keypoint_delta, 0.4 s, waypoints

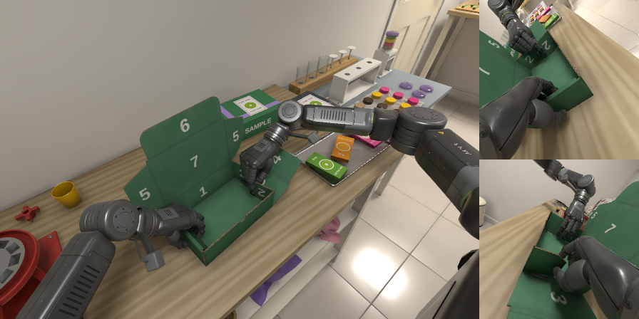R 18 546 444, -18 93 -32, -74 -35 -58, 0, tips 16 44 119, 22 55 124, 5 41 64, -9 38 58, -20 38 54. L -150 561 294, 0 100 0, -72 0 -69, 26, tips 16 -40 124, 21 -80 126, 4 -81 126, -14 -80 122, -30 -86 110. Base. Camera 585, -3 70 71, 100 4 0

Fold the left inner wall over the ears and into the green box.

R499511503505499493505499493t504507497i498488495m500499501r499500500l500501502 L500502501511500509492499490t498491498i500504501m499501500r499519495l501527502 B500500500
